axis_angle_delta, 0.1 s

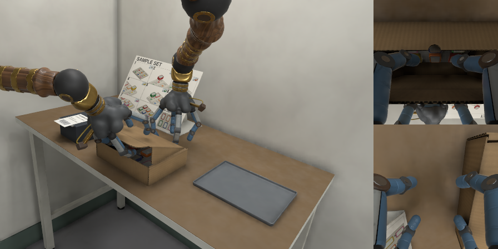R 777 -189 855, -7 2 -100, -46 89 5, 108, tips 0 -61 179, 63 1 179, 4 66 179, -62 0 179. L 582 -114 909, 66 -20 -72, -28 83 -49, 89, tips 0 54 179, 55 0 179, 0 -55 179, -54 0 179. Base. Camera -150 -555 1319, 87 30 -38, 36 -93 9

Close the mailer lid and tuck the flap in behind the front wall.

right position: 0.1 0.0 0.0; gripper: 10.4; thumb: 0.0 0.0 0.0; index: -0.2 -0.1 0.0; middle: -0.3 -0.4 0.0; ring: 0.0 0.0 0.0
left position: 0.5 -0.1 -0.4; rotation: 0.29 0.96 0.00 8.8; gripper: 9.0; thumb: 0.0 0.0 0.0; index: 0.0 0.0 0.0; middle: 0.0 0.0 0.0; ring: -0.1 0.0 0.1
base: 0.0 0.0 0.0
